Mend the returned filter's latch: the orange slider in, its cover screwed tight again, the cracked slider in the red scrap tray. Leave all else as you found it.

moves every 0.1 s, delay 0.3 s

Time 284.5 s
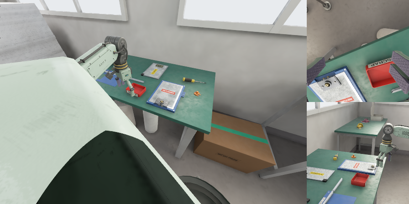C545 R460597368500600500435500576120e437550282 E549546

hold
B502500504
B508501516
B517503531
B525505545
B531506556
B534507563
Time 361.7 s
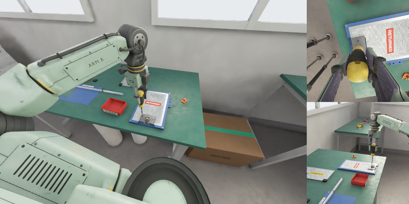C546 R484585336500600500523500597031e424542271 E513547

R500503503500442499500
R499503503500442499500e501498499
R499502502500442500500e499505503
R499502502500444500500e499503502
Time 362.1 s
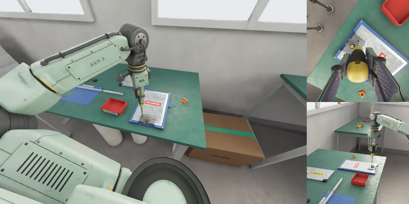C546 R484585337500600500442500581031e424541271 E513547

R498502502500442500500e499501500
R498502501500442500500e498504501
R498502501500443500500e500499498
R498502500500442500500e499499497
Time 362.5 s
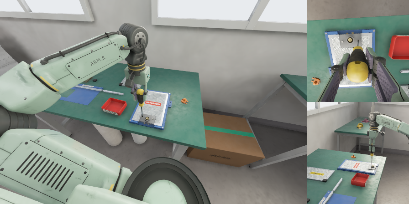C546 R484585337499600500400499508031e424542272 E513547

R498502500500443500500e498504500
R498502499500444500500e498503498
R498502499500442500500e499500497
R498502498500443500500e499500497
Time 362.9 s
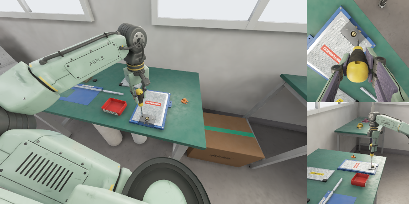C546 R483585338500600500428500431031e424542272 E513547

R498502498500443500500e499499496
R499502498500447500500e500495494
R500502498500466500500
hold
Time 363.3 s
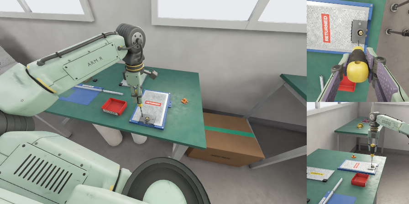C546 R482585337500600500495500400031e424542271 E513547

R500502500
R500502501499499500500
hold
R500500500
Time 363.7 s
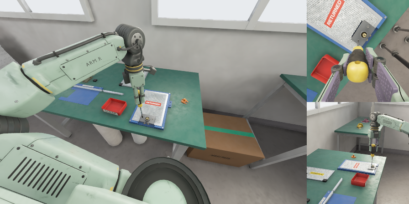C546 R482585336500600500534500406031e424540269 E513547

R500489500e499505505
R503477503500500499500e501507513
R518476517500502497500e509501527
R533483531500504495500
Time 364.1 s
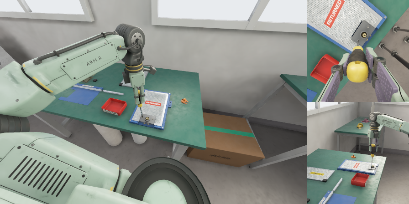C546 R482583336500600500535500406031e424541270 E513547

R542494539500506494500
R546501543501507493500
R546504544501506493500
R545505544502506493500e529506543
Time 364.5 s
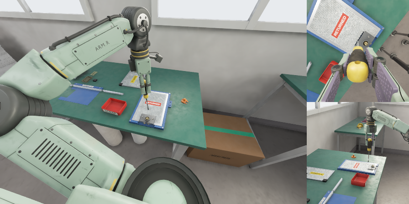C546 R494576348507600499529497404031e431541285 E513547

R546505545502506493500e532507541
R546505544502506493500e534509538
R546504544502506492500e538510537
R546504544503506492500e540511535
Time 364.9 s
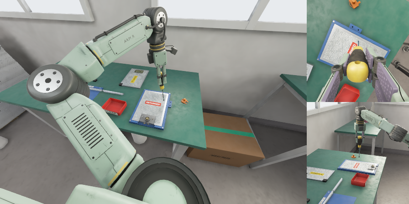C546 R514578367517599498519495402031e444544306 E513547

R545505544503506493500e543511532
R546505544503506493500e548511530
R546505544503505493500e552511526
R546504544503505492500e558510523
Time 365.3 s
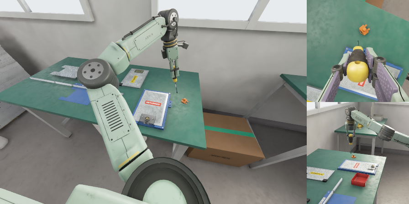C546 R535579386527596497509495401031e463548321 E513547

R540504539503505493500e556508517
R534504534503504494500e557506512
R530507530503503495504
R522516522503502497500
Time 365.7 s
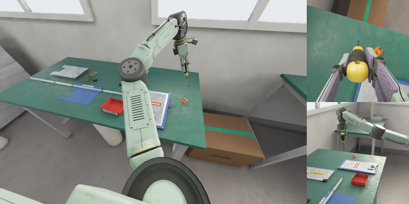C546 R553581404537593497500496400031e488552331 E513547

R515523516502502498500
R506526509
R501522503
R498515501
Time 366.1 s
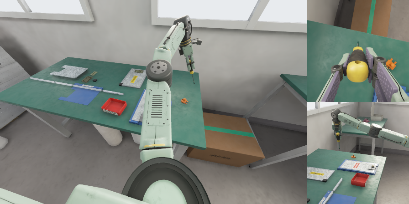C546 R564587414542591497496499400031e509556333 E513547

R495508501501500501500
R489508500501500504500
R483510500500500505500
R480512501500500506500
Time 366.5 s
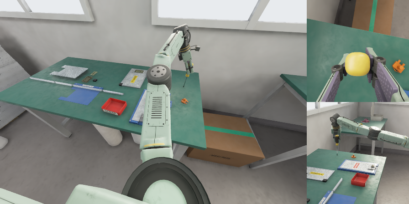C546 R564595414541591498495500400030e504560334 E513547

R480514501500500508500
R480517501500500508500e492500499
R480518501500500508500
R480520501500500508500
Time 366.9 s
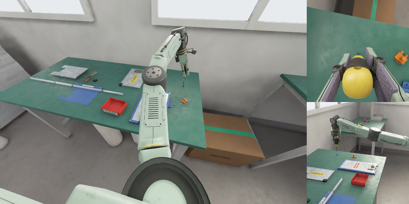C546 R555600415532595498495500400030e500561335 E513547

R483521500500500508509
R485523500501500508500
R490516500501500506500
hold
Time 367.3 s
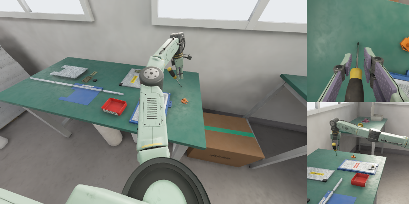C546 R547609415521598499495500400025e497563335 E513547

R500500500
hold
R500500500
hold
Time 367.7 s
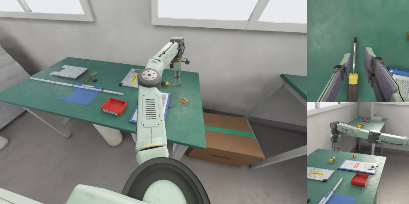C546 R544613415516599500495500400027e495564335 E513547

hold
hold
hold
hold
